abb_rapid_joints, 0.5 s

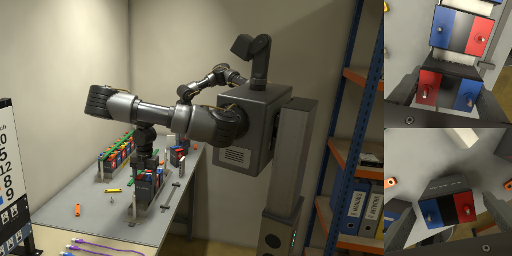R joints 101 32 -124 91 -62 9 -34, 559 -297 98, 0 0 -100, 4 -100 0, 99. L joints 103 31 -120 127 -65 -5 -69, 413 225 112, 0 0 -100, -94 -33 0, 70. Torso joints 774. Base. Camera -294 1071 749, 47 -82 -33, -86 -52 5
T_ROB_R: MoveAbsJ [101.0,32.4,-123.8,91.4,-61.8,8.6,-34.1], vmax, fine, tool0;
T_ROB_R: g_MoveTo 98.5;
T_ROB_L: MoveAbsJ [102.6,31.3,-119.8,127.2,-65.3,-5.1,-68.6], vmax, fine, tool0;
T_ROB_L: g_MoveTo 69.9;
Set_torso [774.5];
Set_base [0.0,0.0,0.0];

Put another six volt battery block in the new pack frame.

T_ROB_R: MoveAbsJ [98.5,32.1,-124.4,90.2,-59.9,7.0,-34.7], vmax, fine, tool0;
T_ROB_L: MoveAbsJ [97.8,30.6,-121.1,124.4,-63.8,-9.4,-70.8], vmax, fine, tool0;
T_ROB_L: g_MoveTo 58.0;
Set_torso [777.3];
Set_base [0.2,0.0,0.0];
